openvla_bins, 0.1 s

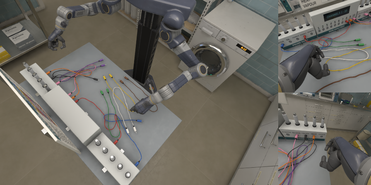R -540 -288 1064, 9 77 63, -90 33 -28, 10, tips 17 29 106, 18 65 108, 6 44 74, -10 40 66, -22 39 60. L -23 84 994, -38 14 91, 71 -58 39, 13, tips 17 -27 106, 17 -67 108, 7 -43 74, -10 -40 66, -21 -39 60. Base. Camera 982, 10 -47 -88

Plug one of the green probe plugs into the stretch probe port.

128 128 128 128 128 128 27 128 128 128 128 128 128 128 128 128 128 128 128 128 128 128 128 128 128 128 128 128 35 128 128 128 128 128 128 128 128 128 128 128 128 128 128 128 128 109 118
